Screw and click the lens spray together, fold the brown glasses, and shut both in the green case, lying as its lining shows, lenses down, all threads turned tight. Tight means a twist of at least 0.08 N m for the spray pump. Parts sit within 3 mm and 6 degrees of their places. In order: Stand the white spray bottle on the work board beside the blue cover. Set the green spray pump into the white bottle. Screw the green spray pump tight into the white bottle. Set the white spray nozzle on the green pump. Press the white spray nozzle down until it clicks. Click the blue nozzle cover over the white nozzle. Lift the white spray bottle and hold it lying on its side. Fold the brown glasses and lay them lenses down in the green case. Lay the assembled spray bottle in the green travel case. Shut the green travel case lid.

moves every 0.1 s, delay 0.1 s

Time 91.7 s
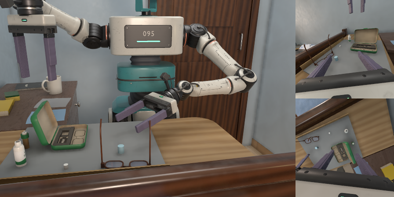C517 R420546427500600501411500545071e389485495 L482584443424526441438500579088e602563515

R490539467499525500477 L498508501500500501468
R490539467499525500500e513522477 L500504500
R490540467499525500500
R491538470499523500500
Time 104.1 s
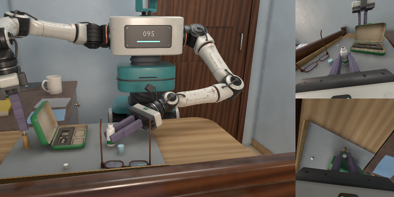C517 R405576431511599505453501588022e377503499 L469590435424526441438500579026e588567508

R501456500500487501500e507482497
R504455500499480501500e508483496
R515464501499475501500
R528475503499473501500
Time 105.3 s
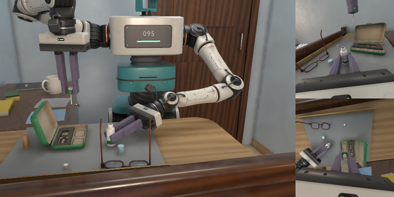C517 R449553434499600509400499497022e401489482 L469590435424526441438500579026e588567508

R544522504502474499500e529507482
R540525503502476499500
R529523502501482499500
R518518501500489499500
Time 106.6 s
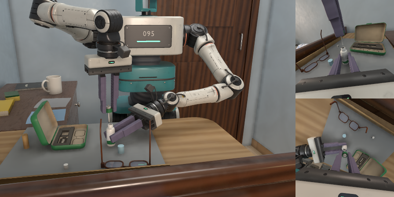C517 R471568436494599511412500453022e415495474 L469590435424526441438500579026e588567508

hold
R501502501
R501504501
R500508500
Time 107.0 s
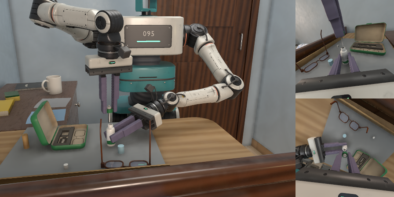C517 R471569437494599511412500453022e415495474 L469590435424526441438500579026e588567508

R500515500
R500520500
R500520500
R500517500
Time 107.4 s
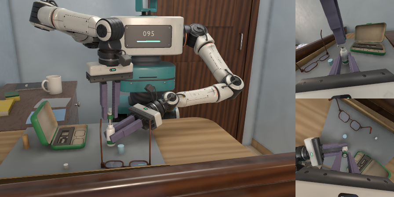C517 R471575437494599511412500453022e415499473 L469590435424526441438500579026e588567508

R500512500
R500507500500500500511
R499504500
L500500499
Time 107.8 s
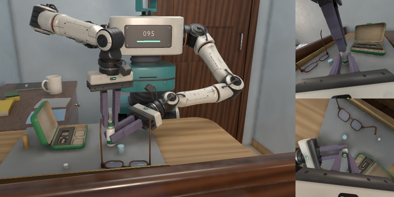C517 R471580437494599511412500453022e415500472 L469590435424526441438500579026e588567508

hold
hold
R501499500497496498500e495495503
R501500500494491496500
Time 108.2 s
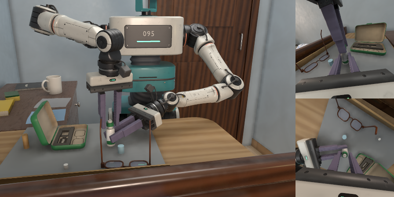C517 R471581437494599510412500452033e414500473 L469590435424526441438500579026e588566508

R500500500493489496500
R500500499494490496486
R500500499497494497500
R500500500499498499500
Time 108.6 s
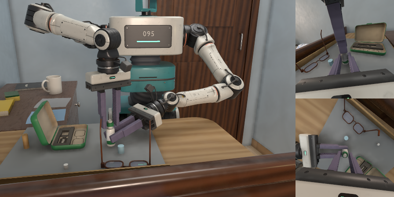C517 R471581436500600500420500440032e408499475 L469590435424526441438500579026e588566508

hold
R500500500500502500500
R500500500500512500500
R500500500500524500500
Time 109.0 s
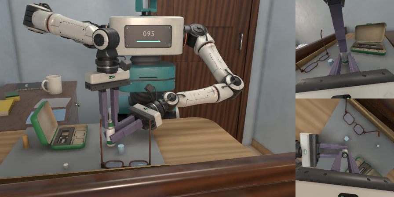C517 R471581436500600500418500442022e408499475 L469590435424526441439500579026e588566508

R500500500500539500500
R500501500500550500500e502493501
R500501500500555500500
R500500500500556500500
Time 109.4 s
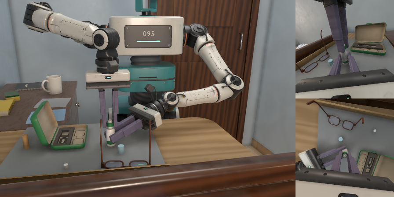C517 R471581436500600500400500502022e409497475 L469590435424526441439500579026e588566508

R499500500500556500500e503492501
R499500500500556500500
R499500500500556501500
R500501500500556501500e505492501 L501500500
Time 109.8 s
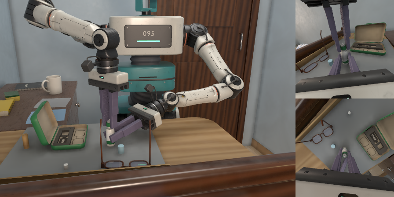C517 R471581436500600500436500577022e410494476 L469590435424526441439500579026e588566508

R500501500500556500500
R499500500500556500500
R499500500500556500500e505490502
R499500500500556501500
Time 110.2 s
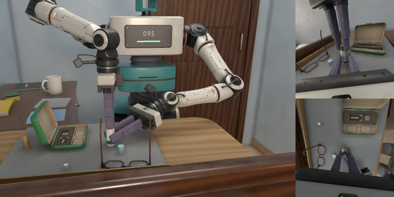C517 R471581436500600500517499599022e412490477 L469590435424526441439500579026e588566508

R500500501500556501500
R499500501500556501500e500498501
R499501501499555501500
R499501501500555500500e499501500
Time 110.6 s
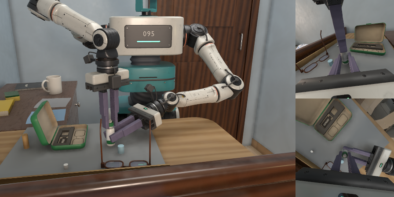C517 R471581436500600500586500552022e413488477 L469590435424526441439500579026e588567508

R500500501500556500500
R500501501500556500500e501499500
R500500501500556501500e499503499
R500500501501556500500
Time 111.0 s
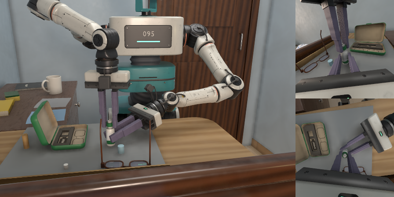C517 R471581436500600500595500470022e413488477 L469590435424526441439500579026e588567508

R500501501500556500500e500501499
R500500501500556500500
R500500501500556500500
R500500500500554500500
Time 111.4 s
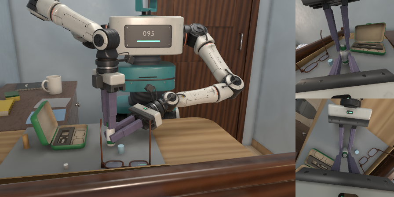C517 R471581436500600500539500408022e413487477 L469590435424526441439500579026e588566508

R500500500500544500500
R500500500500531500511
R500500500500516500500
R500500500500505500500
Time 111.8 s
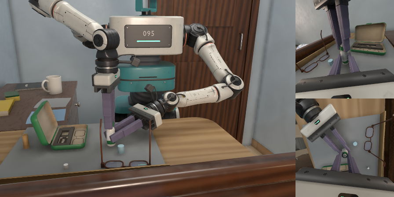C517 R471581436500600500481500402022e415485478 L469590435424526441439500579026e588566508

hold
hold
hold
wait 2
R500500500500488500500
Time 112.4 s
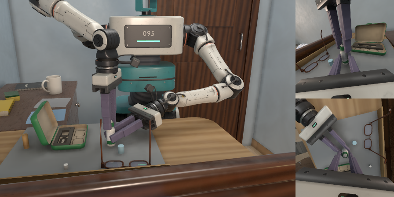C517 R471581436500600500480500402033e415485478 L469590435424526441438500579026e588566508

R500500500500473500500
R500500500500459500500
R500500500500449500500
R500501500500444500500
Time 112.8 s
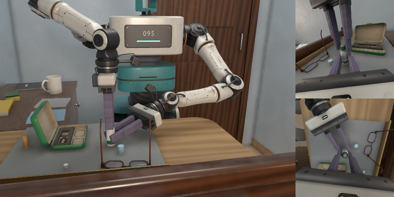C517 R471581436500600500527500404033e413488477 L469590435424526441438500579026e588566508

R500501500500443500500
R500500500500443500500
R500500500500442500500e497506499
R500500500500442500500
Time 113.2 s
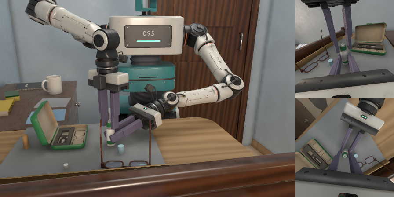C517 R471581436500600500591500459033e411493476 L469590435424526441438500579026e588566508

R500500500500443500500
R500500500500443500500
R500500500500443500500
R500500500500443500500e497505500
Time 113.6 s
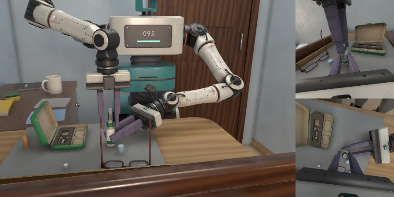C517 R471581436500600500590500544033e409497475 L469590435424526441438500579026e588566508

R500500501500442500500
R501500500500442500500
R500500500500443500500
R499500500501443500500e498504500
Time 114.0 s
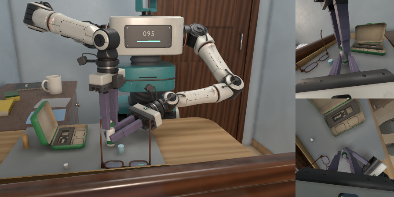C517 R471581436500600500522500597033e408499475 L469590435424526441438500579026e588566508

R500500500500443500500
R501500500500443500500
R500500500500442500500
R500500500500442500500e498504500
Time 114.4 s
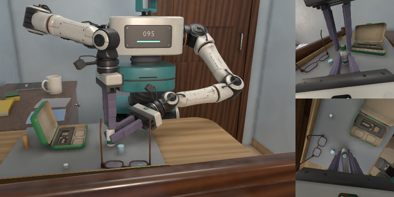C517 R471581437500600500440500580033e407502475 L469590435424526441438500579026e588566508

R500500500500443500500
R500500500500443500500
R499501500500442500500
R500500500500442500500e501502499
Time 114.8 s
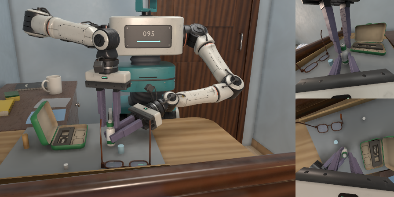C517 R471581436500600500400500504033e407504475 L469590435424526441438500579026e588566508

R500500500500445501500
R500500500500455501500
R500501500500468500486
R500500500500483500500
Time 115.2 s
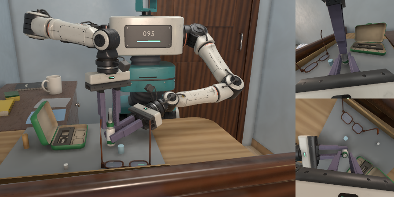C517 R471581437500600500424500435033e407505474 L469590435424526441438500579026e588566508

R500499500500494500500
hold
R500500500
hold
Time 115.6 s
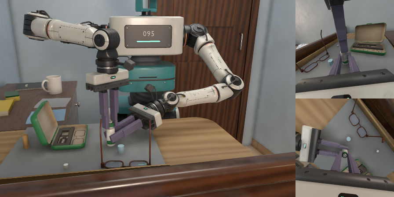C517 R471581436500600500431500427022e407505474 L469590435424526441438500579026e588566508

R500500500500503500500
R500500500500513500500
R500500500500525500500
R500500500500540500500e500495501
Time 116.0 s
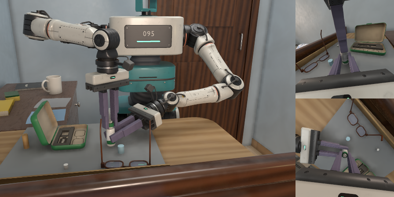C517 R471581436500600500422500438022e407505474 L469590435424526441439500579026e588566508

R500500500500552500500
R500500500500556500500
R500501500500557500500e501494501
R500501500500558500500
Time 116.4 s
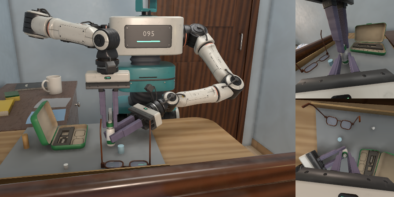C517 R471581437500600500401500510022e407503475 L469590435424526441439500579026e588567508

R500500500500558500500
R499500500500557500500
R499500500500557501500e502492501
R499500500500558501500
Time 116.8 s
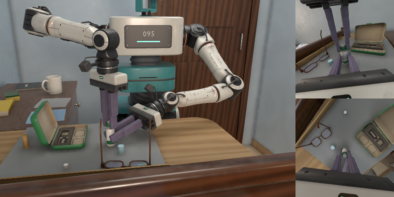C517 R471581437500600500445500583022e408501475 L469590435424526441439500579026e588566508

R500500500500558500500
R499501500500557500500
R499500500500557500500
R500500500500558501500e503491501
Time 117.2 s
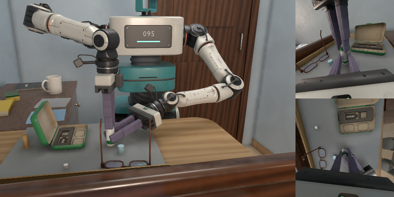C517 R471581436500600500529500596022e408499475 L469590435424526441439500579026e588566508

R500500501500558501500
R500500501500557500500
R499501501500557500500
R499501501500557501500e503491502
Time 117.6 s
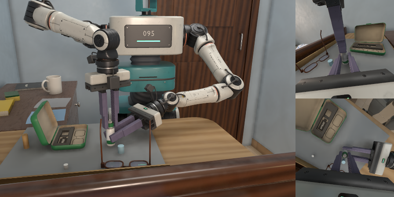C517 R471581436501600500592499538022e409496476 L469590435424526441439500579026e588566508

R500500500500557501500
R500500501500558501500
R500500501500558500500
R500500501500557500500e505489502
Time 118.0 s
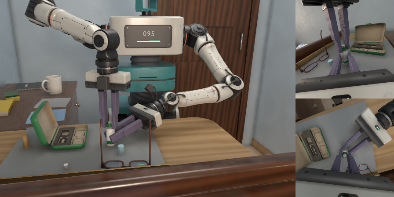C517 R471581436500600500588500453022e411492476 L469590435424526441439500579026e588567508

R500500501500557501500
R500500501500557501500
R500500501500555500500
R500500500500546500500
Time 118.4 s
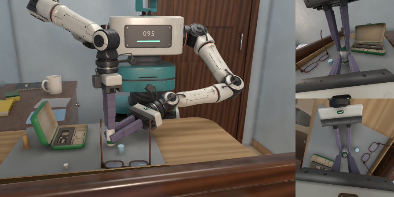C517 R471581436500600500521500402022e413488477 L469590435424526441439500579026e588567508

R500500500500533500511
R500500500500517500500
R500500500500505500500
hold
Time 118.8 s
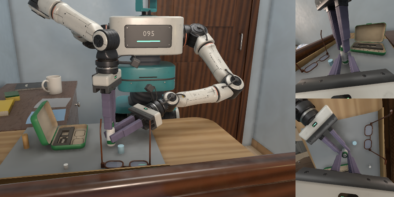C517 R471581436500600500480500402028e414487477 L469590435424526441439500579026e588566508

hold
R500500500
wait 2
R500500500500488500500e501499500
R500500500500474500500
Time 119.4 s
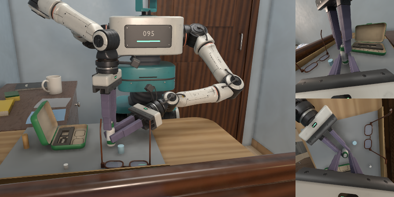C517 R471581437500600500482500402033e414486477 L469590435424526441438500579026e588566508

R500500500500459500500
R500500500500448500500
R500500500500444500500
R500500500500443500500
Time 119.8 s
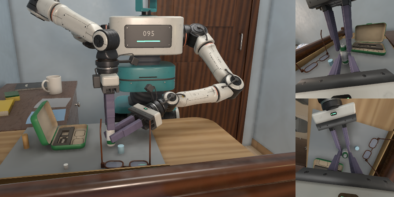C517 R471581437500600500547500412033e412490477 L469590435424526441438500579026e588566508

R500500500500443500500
R500500500500443500500e498506499
R500500500500442500500
R500500500500442500500
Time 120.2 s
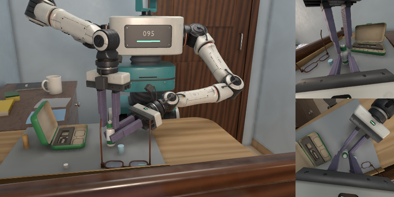C517 R471581437500600500598500480033e410494476 L469590435424526441438500579026e588567508

R499500500500443500500
R500500500500443500500
R501500500500442500500e499505499
R500501500500442500500
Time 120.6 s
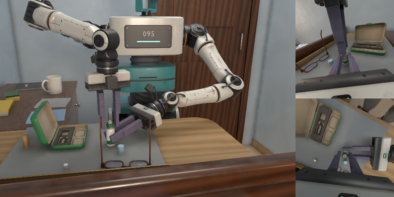C517 R471581437500600500578500563033e409497475 L469590435424526441438500579026e588567508

R500500500500443500500
R500500500500443500500
R500500500500443500500e499504499
R500500500500443500500
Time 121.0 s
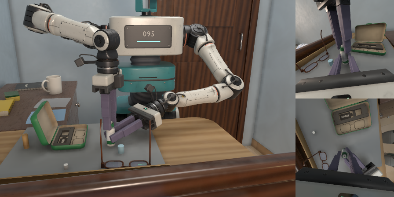C517 R471581437500600500501500600033e408500475 L469590435424526441438500579026e588566508

R500500500501442500500
R500501500501442500500
R500500499500443500500e499503500
R500500500500443500500
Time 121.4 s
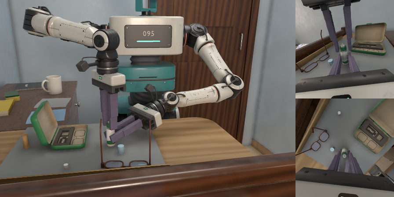C517 R471581436500600500423500564033e407503475 L469590435424526441438500579026e588566508

R500499500500443500500
R500500500500443500500
R500500500500442500500e501502499
R500500500500444500500
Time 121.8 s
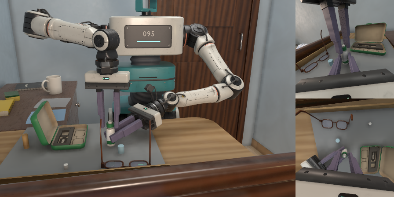C517 R471581436500600500402500482033e407505474 L469590435424526441438500579026e588566508

R500500500500455500500
R499501500500468500486
R500500500500483500500
R500500501500494500500
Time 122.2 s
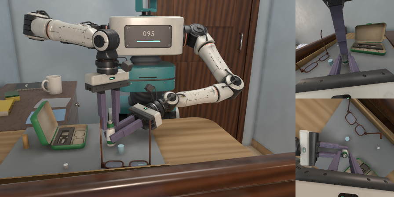C517 R471581436500600500429500429033e407506474 L469590435424526441438500579026e588566508

hold
R500500500
hold
R500500500500503500500
